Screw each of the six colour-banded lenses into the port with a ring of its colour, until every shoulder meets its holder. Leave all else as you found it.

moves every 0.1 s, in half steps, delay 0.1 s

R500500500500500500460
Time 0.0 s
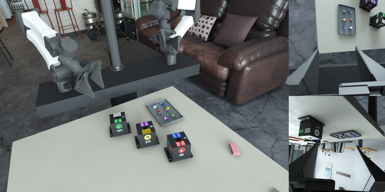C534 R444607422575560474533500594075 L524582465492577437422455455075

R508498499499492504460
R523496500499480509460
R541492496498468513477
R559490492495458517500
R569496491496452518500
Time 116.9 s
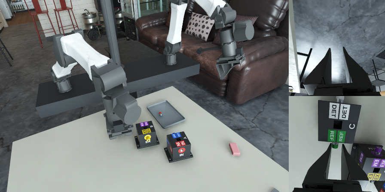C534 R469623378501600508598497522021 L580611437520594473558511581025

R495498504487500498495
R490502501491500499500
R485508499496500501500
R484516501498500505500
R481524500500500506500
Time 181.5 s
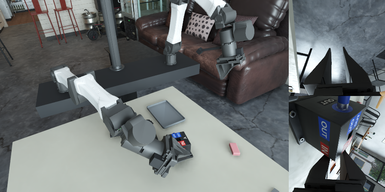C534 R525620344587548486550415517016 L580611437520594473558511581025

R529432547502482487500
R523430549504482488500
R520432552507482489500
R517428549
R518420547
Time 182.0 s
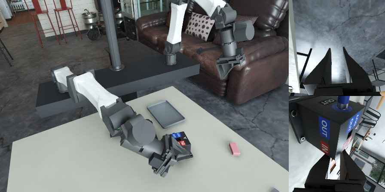C534 R523622346585551487552416515016 L580611437520594473558511581025

R523412543
hold
hold
hold
hold
R529418541500482481500
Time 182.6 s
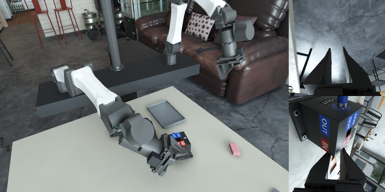C534 R522622346585552488553417514016 L580611437520594473558511581025

hold
hold
R508476523505492496500
R487516507508500506500
R481554517513502514500
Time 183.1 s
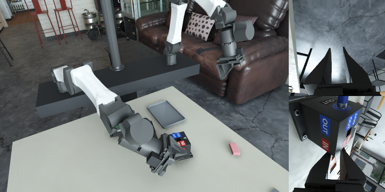C534 R522621346585551487553416515015 L580611437520594473558511581025

R481586536520500521500
R478594535523500524500
R480596534
R483602536
R485612537522500522500
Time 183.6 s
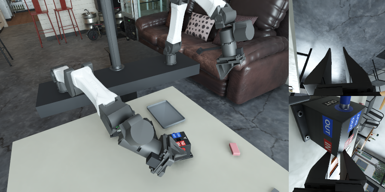C534 R522621345584552486554417514016 L580611437520594473558511581025

R486620539522500522500
R489610536519500519500
R505552526507498508500
R522484515495496493500
R531450527495488487500
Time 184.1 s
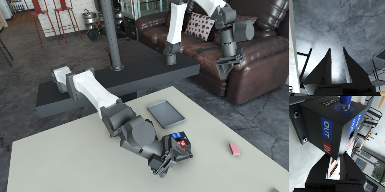C534 R524623345585550486552416514016 L580611437520594473558511581025

R536432542499482485500
R534432548
R526436550502480489500
R522434550505480490500
R522428550
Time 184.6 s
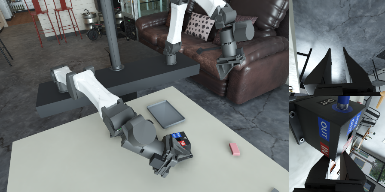C534 R524621346586549486551415516016 L580611437520594473558511581025

R519426548
R513428544504484488500
R500454523505492496500
R484494510506500504500
R479538520513500512500
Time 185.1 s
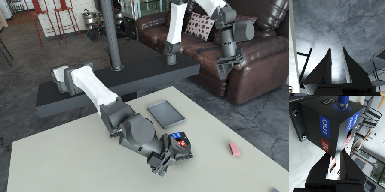C534 R521623346584552487554417514015 L580611437520594473558511581025

R480574539522498520500
R477582538524500521500
R477594538
R482598538
R485602537
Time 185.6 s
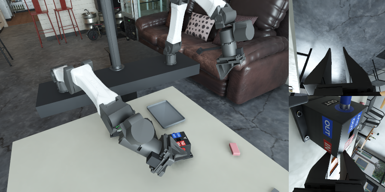C534 R522622346583553485555418514016 L580611437520594473558511581025

R489604536521498518500
R493598534516498516500
R505550526508496506500
R524482515497494492500
R533452529497488486500
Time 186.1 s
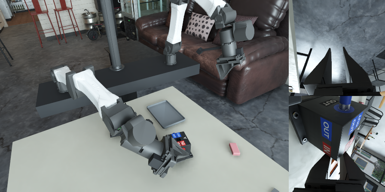C534 R524622345585551485553416514016 L580611437520594473558511581025

R539438544499480484500
R538434548500478481500
R532430550502480482500
R528430550504480486500
R525422548504480486500
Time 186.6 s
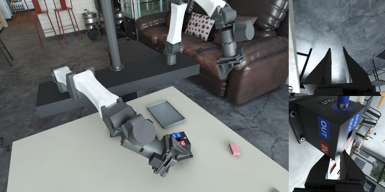C534 R524622346585550487552416515016 L580611437520594473558511581025

R523420549
R519424548
R523424547503482484500
hold
hold
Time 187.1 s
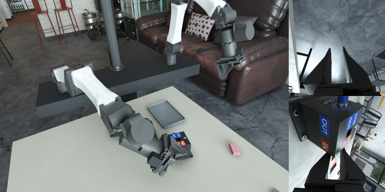C534 R522621346585552487553417515016 L580611437520594473558511581025

R528424545
hold
hold
R498450524504490492508
R470460506508500499500
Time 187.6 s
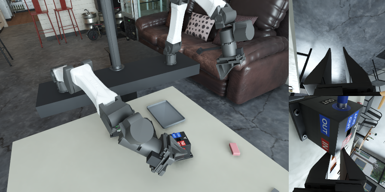C534 R522620346585551486552416516016 L580611437520594473558511581025

R468444500522510497500
R482432502539520491500
R489450500560528490500
R494478494571534492500
R498486488564534495500
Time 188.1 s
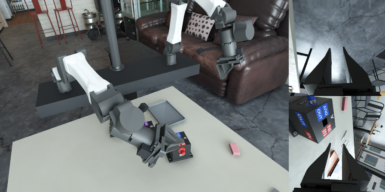C534 R517609346585552487551415489024 L580611437520594473558511581025

R502484489551528495500
R504486494534518494500
R505492496522512497500
R502500499513506500500
hold
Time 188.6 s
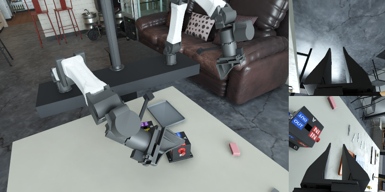C534 R518605344584553489540425447024 L580611437520594473558511581025

hold
hold
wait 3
R496498501487492500497
R492492503473484503500
R489506504459476504500
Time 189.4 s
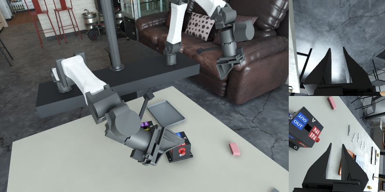C534 R517605344584553490543423454021 L580611437520594473558511581025

R485522499449472505500
R480536498441468508500
R481536500443468507500
R494534500451472504500
R507532502463478502500
